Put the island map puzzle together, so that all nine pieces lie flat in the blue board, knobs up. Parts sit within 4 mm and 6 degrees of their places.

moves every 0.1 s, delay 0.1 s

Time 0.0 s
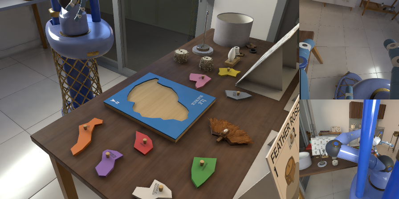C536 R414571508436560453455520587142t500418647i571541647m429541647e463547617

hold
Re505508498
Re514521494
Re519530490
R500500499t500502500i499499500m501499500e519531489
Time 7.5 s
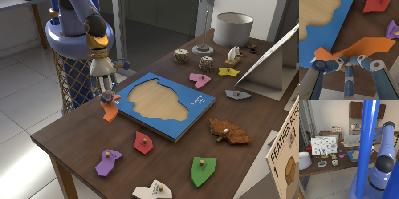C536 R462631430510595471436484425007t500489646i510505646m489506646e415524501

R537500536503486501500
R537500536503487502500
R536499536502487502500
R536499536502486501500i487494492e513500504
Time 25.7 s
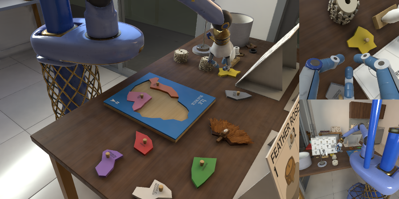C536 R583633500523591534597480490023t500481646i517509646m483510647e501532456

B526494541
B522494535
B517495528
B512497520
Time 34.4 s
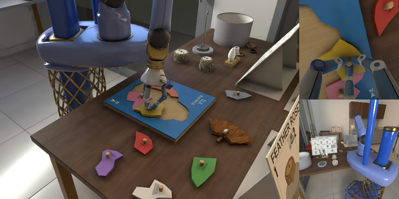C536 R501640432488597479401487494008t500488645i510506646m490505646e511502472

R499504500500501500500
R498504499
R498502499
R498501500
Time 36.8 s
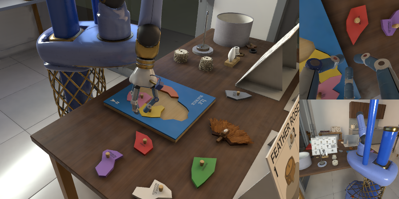C536 R491633418487596476401486495023t500480646i517510646m483510646e503500468

R471499454495500502500
R472500455495499501500
R473502456496499501500
R474508458496499502500
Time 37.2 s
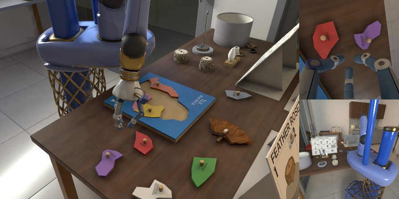C536 R478633396485594469402482495023t500480646i517510646m483510646e495504456

R477514462496499502500
R485515476
R494513490498500500500
R499508498
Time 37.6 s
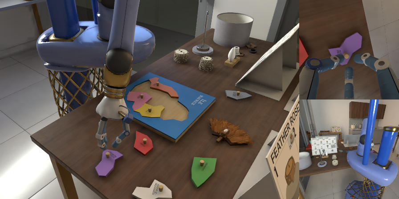C536 R468638381483592466402480495023t500480646i517510646m483510646e489512446

hold
hold
R500500500
hold
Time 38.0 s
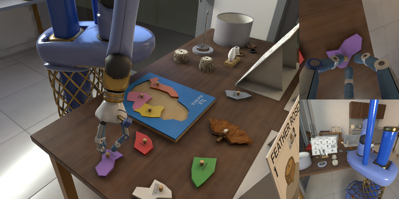C536 R468640380483592465402480495023t500480646i517510646m483510646e489514445

R500503500
R501506500
R501510500
R500512500t500502500i498499500m502499500
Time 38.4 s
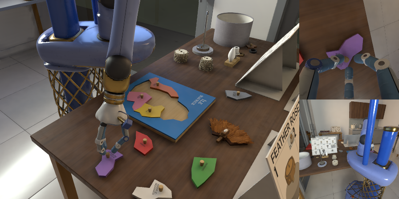C536 R468642380483592465402480495023t500480646i517510646m483510646e489515444

R500511499t500504500i496498500m504498500
R500508500
R500505501t500504500i496498500m504498500
R500503500t500504500i496498500m504498500
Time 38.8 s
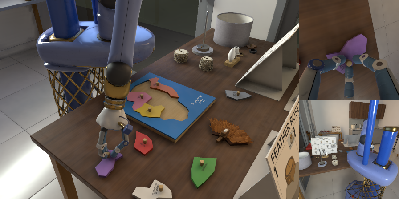C536 R468646380483592465402480495016t500484646i514508647m486508647e490518442

R500502500t500504500i496498500m504498500
Rt500504501i496497500m500499500
Rt500499500i498499499m501499499
Rt500504498i493496496m507495496
R500498500t500507495i487492491m513492492
R500493500t500510494i484491490m515491491
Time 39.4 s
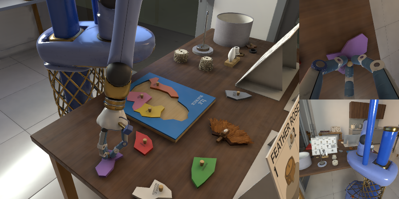C536 R468646380483592465402480495010t500488646i511507647m488507646e489518442

R500484500i485492491
R500476500t500506497i491496495m510495495
R500474500
R500476500
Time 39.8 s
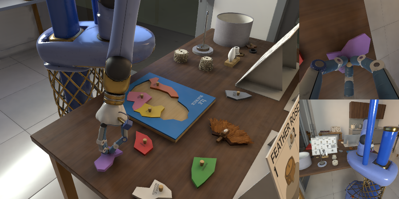C536 R468640380483592465402480495008t500488645i510506646m489506646e489514445

R500485500
hold
hold
hold
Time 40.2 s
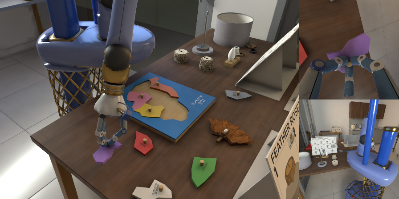C536 R468634380483592465402480495008t500488645i510506646m489506646e489509448

R509497499500495500500
R521494498501489500500
R535495499501483499500
R545498500502477499500
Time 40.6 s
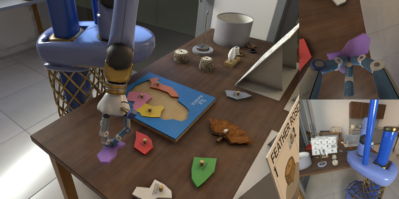C536 R472633380486592464403480488008t500488645i510506646m489506646e489509449

R547500503502474500500t500507497m511494494
R545500506502473500500t500508496i489494494m512493493
R541499510502473500500t500510495i488493493m514492492
R537498514502473500500i487493493
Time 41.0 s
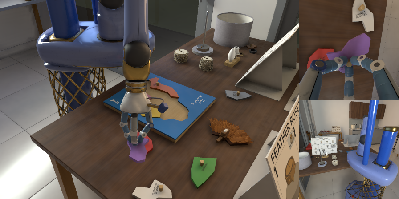C536 R492632381499593464414481453008t500488645i510506646m489506646e488507450

R533499519502473500500
R529500522502474500500
R525500526502474500500
R522499530502473500500
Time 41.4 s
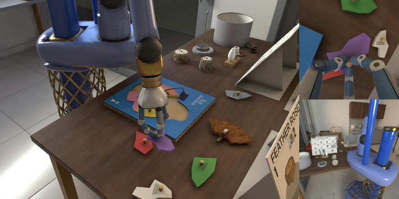C536 R507632388511594469439481423008t500488645i510505646m489506646e484505450

R518499535502473501500
R514500539502473501500
R510500543501473501500
R506501545501474502500
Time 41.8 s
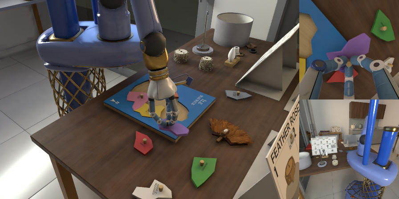C536 R516632403520595477474483405008t500488645i510505646m489506646e479502451

R503506547502475502500
R501511546502477502500
R500513530501486501500
R500513513501494500500
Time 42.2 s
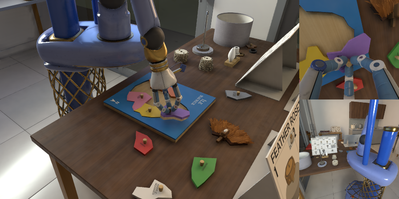C536 R517634420524596485507483402008t500488645i510505646m489506646e477500453

R499509503t500508496i489495494m512493493
Rt500507497i491497496m510494495
hold
hold
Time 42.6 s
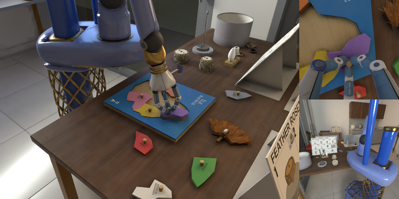C536 R517638426525596488516484403008t500488645i510506646m489506646e478502451

R501502501500500501500i491496495m510494494
R501503502500499501500
R501504501500499501500
R499504500
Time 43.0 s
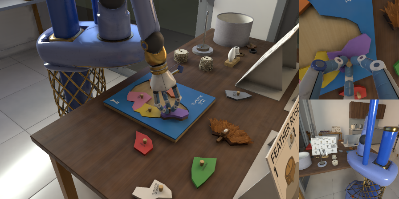C536 R518639426524596489517484403008t500488646i510506646m489506646e479502451

R500504500
R500503500
R500504500
R500504500
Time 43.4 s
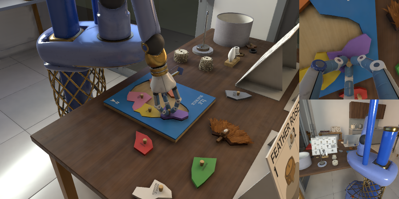C536 R518641426524596489517484403008t500488646i510506646m489506646e480503450

R500504500
R500503499
R500502499
R500501499
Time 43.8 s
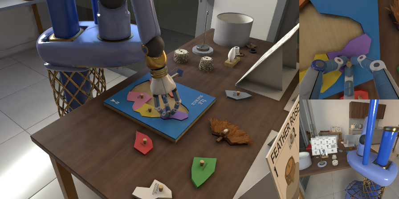C536 R518642426524596489517484403008t500488646i510506646m489506646e481505449

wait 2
Rt500503498i496498498m505497497
Rt500501500i499500500m500500501
R500499500t500499500i501501500m499500500
Rt500498500i501501500m499501500
R500499500t500498499i502501499m498501499
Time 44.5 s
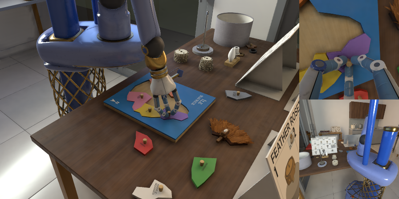C536 R518642426524596489517484403011t500487646i511507647m488507647e481505449

Rt500497500i502501500
Rt500495500i505503500m496502500
Rt500496501
R500499500m497502500
R500494500t500498500m498501500
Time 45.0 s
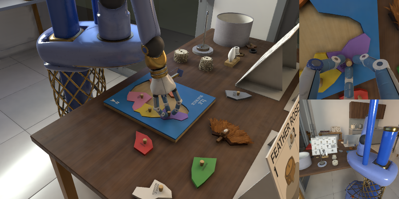C536 R518642426524596489517484403020t500482646i515509646m485509646e481505449

R500489499t500499500
R499483496
R498479489500501499500
R496483474500504498500
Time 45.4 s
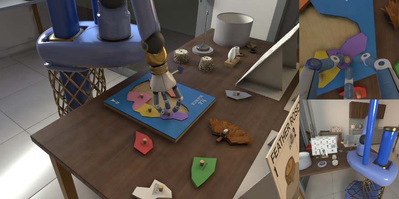C536 R518638425524596488517484403023t500480646i517510646m483510646e479502451

R495490459500507498500e473507488
R493496452500508497500e473514482
R492499451499508497500e477517482
R493500451499508496500e482518484
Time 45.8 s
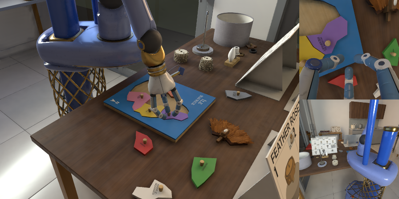C536 R515633410526596486508484402023t500480646i517510646m483510646e468503448

R494500451499508496500e485519485
R493499451498508497500e487520486
R493500452498508497500e489521486
R493500452498508497500
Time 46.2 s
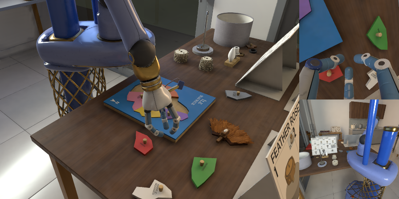C536 R512633389528594482496483402023t500480646i517510646m483510646e461512441

R493500451498508497500
R493501451497508497500
R494502452497508497500
R495508456497507498500
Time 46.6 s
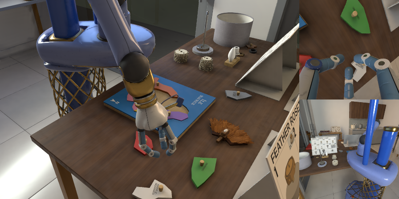C536 R510633370529593478485482403023t500480646i517510646m483510646e458522435

R495514462498506498500
R497516475498504498500
R499513489498502499500
R500507497
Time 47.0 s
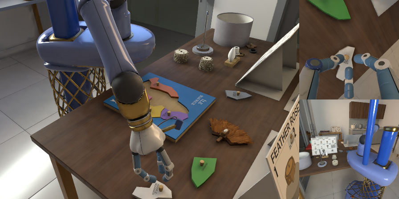C536 R507638352530591473475480405023t500480646i517510646m483510646e459535430

hold
R500500500
hold
hold
hold
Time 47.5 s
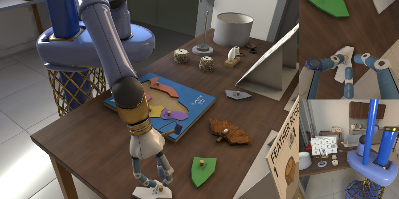C536 R507640351530591471474479406023t500480646i517510646m483510646e459536429

hold
R501499500
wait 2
R500500500
hold
R500502500
R501506500
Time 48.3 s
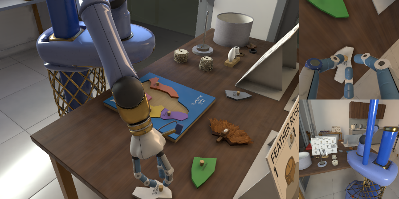C536 R507640351530591471474479406023t500480646i517510646m483510646e459536429

R501510500
R501512500
R500512500t500504500i496498500m504498500
R500510500
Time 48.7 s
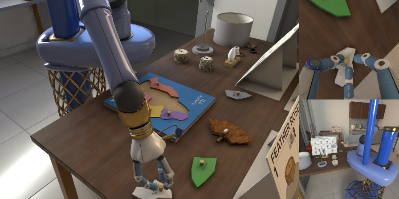C536 R508643351530591472475479406023t500480646i517510646m483510646e460539429

R500507500t500504500i496498500
R500504500t500504500i496497500m504498500
Rt500504500i496497500m504498500
R500501500t500504500i496497500m504498500
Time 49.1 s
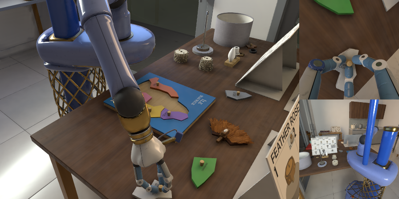C536 R508647351530591472475479406014t500485646i513508646m487508646e460541428

Rt500504500i500500499m500501500
Rt500502499i495497497m504498498
R500499500t500506496i489494493m509494494
R500496500t500509494i484490490m515490490
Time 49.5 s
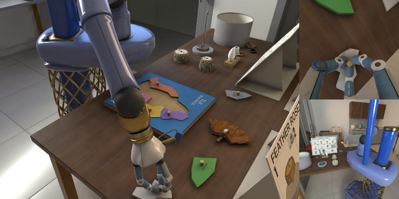C536 R508647351530591472475479406010t500488646i512507647m488507647e460541428

R500488500t500510494m515491491
R500479500t500508496i488493493m512493493
R500474500t500506497i491496496m510495495e496484504
R500474500e496484505
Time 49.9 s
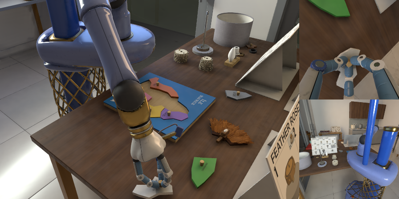C536 R507641351530591471474479406008t500488645i510505645m489506646e460538429

R500480500e497488504
hold
hold
R500500500
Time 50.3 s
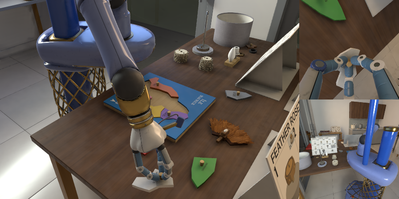C536 R508634351530591471474479406008t500488646i510506646m489506646e459533430

hold
R501497504
R503494510501502501500
R506493522501504501500
R511495537501505501500
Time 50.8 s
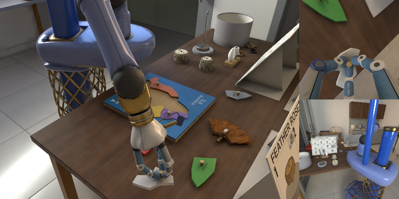C536 R508633353529591472473479406008t500488645i510506646m489506646e459530431

R513498547501506502500
R513500549501507503500t500508496i489494494m512494493
R513500550501508502500t500509495i488493493m513493492
R513500549502508502500t500510495i487492492m514492491
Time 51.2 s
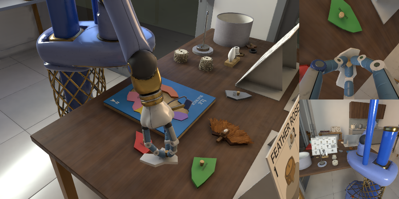C536 R513632371525592469466479408008t500488645i510506646m489506646e468516439

R513500549502507502500
R514500549502507502500m514492492
R514500549502507503500
R513500549502507503500
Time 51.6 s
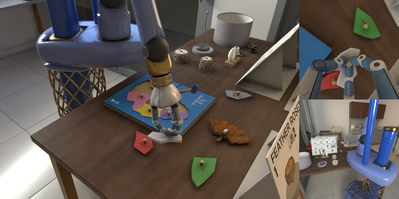C536 R518632392520593468456480413008t500488645i510506646m489506646e483505450

R513501549502507502500
R514501549502507502500
R514500549502507502500
R514500549502507503500
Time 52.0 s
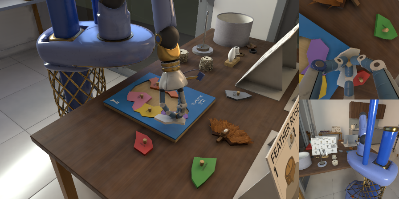C536 R524632413515594469447481417008t500488645i510505646m489506646e499499464

R513503547502507502500
R512509545501507502500
R508513534501505502500
R505514517
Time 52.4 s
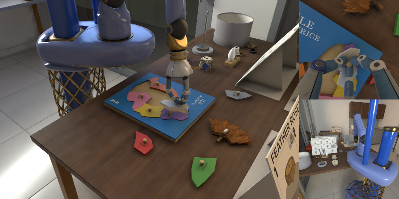C536 R529633433509595469439481423008t500488645i510505646m489506646e512498480

R502510504t500508496i489495494m512493493
Rt500507497i491496496m509494495
hold
R499500500
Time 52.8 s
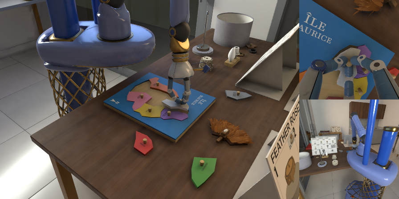C536 R530638437507595470438481424008t500488645i510506646m489506646e516501482

hold
R500501500502501500500
R501502499505501501500
R501503498505500501500
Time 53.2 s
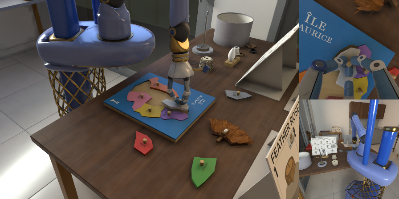C536 R530638438507595471438481424008t500488646i510506646m489506646e516501481

R500503498
R500503500
R500504500
R500505500
